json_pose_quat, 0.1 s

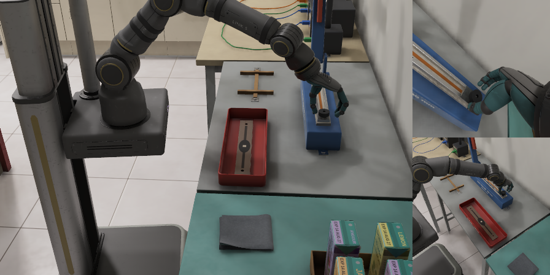R 603 -187 89, 0 0 -100, 98 -21 0, 42, tips 12 12 104, 18 66 105, 4 66 105. Base. Camera 307 -1333 729, -1 85 -52, 100 -1 -4
{"arm": {"position": [0.603, -0.187, 0.089], "rotation": [0.001, -0.778, -0.628, -0.001], "gripper": 0.042, "thumb": [0.012, 0.012, 0.104], "index": [0.018, 0.066, 0.105], "middle": [0.004, 0.066, 0.105]}, "base": [0.000, 0.000, 0.000]}

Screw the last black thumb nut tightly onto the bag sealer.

{"arm": {"position": [0.621, -0.179, 0.088]}, "base": [0.000, 0.000, -0.001]}
